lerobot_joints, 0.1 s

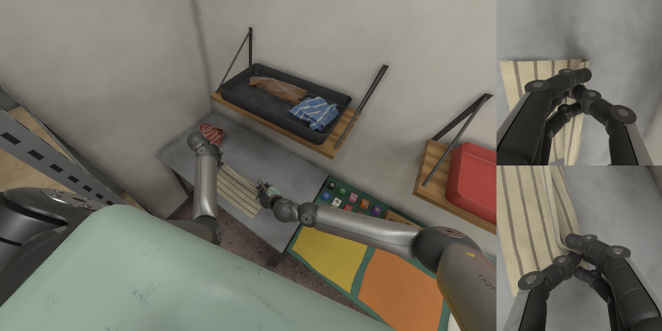R joints 54 19 -107 95 -4 -45 144, 493 115 103, 52 47 -71, 83 -46 31, 0, tips 0 -6 145, 23 -6 144, 0 10 149, -23 -1 144. L joints 16 -10 31 90 26 -83 107, 566 380 101, 34 -6 -94, 90 -27 35, 0, tips 0 1 143, 23 4 144, 0 -13 151, -23 2 144. Torso joints 853. Base. Head 23 54. Camera 122 29 829, 53 22 -82, 39 -92 0
{"right_j1.pos": 54.4, "right_j2.pos": 18.9, "right_j3.pos": -107.0, "right_j4.pos": 94.7, "right_j5.pos": -3.6, "right_j6.pos": -44.6, "right_j7.pos": 144.1, "right_grip.pos": 0, "right_thumb_x.pos": 0.0, "right_thumb_y.pos": -6.3, "right_thumb_z.pos": 144.9, "right_index_x.pos": 23.0, "right_index_y.pos": -5.8, "right_index_z.pos": 144.1, "right_middle_x.pos": 0.0, "right_middle_y.pos": 10.3, "right_middle_z.pos": 148.8, "right_ring_x.pos": -23.0, "right_ring_y.pos": -1.3, "right_ring_z.pos": 143.7, "left_j1.pos": 16.2, "left_j2.pos": -9.8, "left_j3.pos": 30.9, "left_j4.pos": 90.2, "left_j5.pos": 26.3, "left_j6.pos": -82.6, "left_j7.pos": 106.6, "left_grip.pos": 0, "left_thumb_x.pos": 0.0, "left_thumb_y.pos": 0.7, "left_thumb_z.pos": 143.5, "left_index_x.pos": 23.0, "left_index_y.pos": 4.0, "left_index_z.pos": 143.6, "left_middle_x.pos": 0.0, "left_middle_y.pos": -13.3, "left_middle_z.pos": 150.6, "left_ring_x.pos": -23.0, "left_ring_y.pos": 2.2, "left_ring_z.pos": 143.8, "t1.pos": 853.1, "forward.pos": 0.0, "left.pos": 0.0, "turn_left.pos": 0.0, "pan.pos": 22.8, "tilt.pos": 54.4}

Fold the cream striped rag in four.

{"right_j1.pos": 52.9, "right_j2.pos": 17.5, "right_j3.pos": -108.9, "right_j4.pos": 94.4, "right_j5.pos": -1.0, "right_j6.pos": -46.9, "right_j7.pos": 143.1, "right_grip.pos": 0, "right_thumb_x.pos": 0.0, "right_thumb_y.pos": 6.1, "right_thumb_z.pos": 138.7, "right_index_x.pos": 23.0, "right_index_y.pos": -7.1, "right_index_z.pos": 143.8, "right_middle_x.pos": 0.0, "right_middle_y.pos": -3.0, "right_middle_z.pos": 143.7, "right_ring_x.pos": -23.0, "right_ring_y.pos": -1.6, "right_ring_z.pos": 143.5, "left_j1.pos": 14.3, "left_j2.pos": -9.5, "left_j3.pos": 31.2, "left_j4.pos": 90.5, "left_j5.pos": 26.3, "left_j6.pos": -82.9, "left_j7.pos": 106.2, "left_grip.pos": 0, "left_thumb_x.pos": 0.0, "left_thumb_y.pos": -9.5, "left_thumb_z.pos": 137.5, "left_index_x.pos": 23.0, "left_index_y.pos": 4.6, "left_index_z.pos": 143.2, "left_middle_x.pos": 0.0, "left_middle_y.pos": 4.5, "left_middle_z.pos": 143.5, "left_ring_x.pos": -23.0, "left_ring_y.pos": 1.9, "left_ring_z.pos": 143.9, "t1.pos": 853.4, "forward.pos": -0.1, "left.pos": 0.1, "turn_left.pos": 0.0, "pan.pos": 22.6, "tilt.pos": 54.3}
